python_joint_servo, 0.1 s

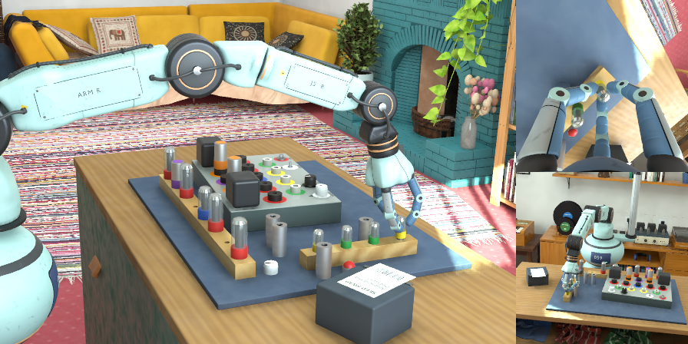R joints 9 66 39 -1 55 67, 751 -128 78, 27 -7 -96, 24 -96 14, 16, tips 0 -15 146, 14 8 146, -14 8 147. Torso joints 311. Base. Camera -61 -1370 646, 36 88 -31, 93 -37 1
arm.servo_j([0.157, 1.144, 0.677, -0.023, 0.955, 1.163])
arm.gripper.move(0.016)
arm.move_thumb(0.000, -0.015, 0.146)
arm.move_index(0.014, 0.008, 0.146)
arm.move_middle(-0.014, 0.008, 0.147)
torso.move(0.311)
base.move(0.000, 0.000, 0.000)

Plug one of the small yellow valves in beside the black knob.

arm.servo_j([0.145, 1.093, 0.714, -0.028, 0.968, 1.176])
arm.gripper.move(0.001)
arm.move_thumb(0.000, -0.005, 0.142)
arm.move_index(0.001, 0.001, 0.139)
arm.move_middle(0.000, 0.000, 0.139)
